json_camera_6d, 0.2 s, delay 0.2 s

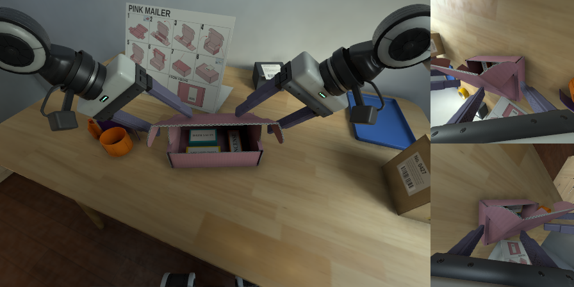R 101 -57 426, -55 30 78, -83 -34 -45, 96. L -108 -53 423, 53 28 80, -83 38 42, 96. Base. Head 0 50. Camera 424, 0 -64 -77
{"right": {"position": [0.101, -0.057, 0.426], "rotation": [-0.128, 0.890, -0.438, -0.826, -0.341, -0.450], "gripper": 0.096}, "left": {"position": [-0.108, -0.053, 0.423], "rotation": [0.183, 0.882, -0.433, -0.826, 0.377, 0.420], "gripper": 0.096}, "base": [0.000, 0.000, 0.000], "head": [0.001, 0.872]}

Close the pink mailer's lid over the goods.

{"right": {"position": [0.119, -0.023, 0.445], "rotation": [0.013, 0.848, -0.530, -0.865, -0.256, -0.431], "gripper": 0.096}, "left": {"position": [-0.125, -0.017, 0.441], "rotation": [0.038, 0.846, -0.532, -0.865, 0.294, 0.406], "gripper": 0.096}, "base": [0.000, 0.000, 0.000], "head": [0.002, 0.872]}
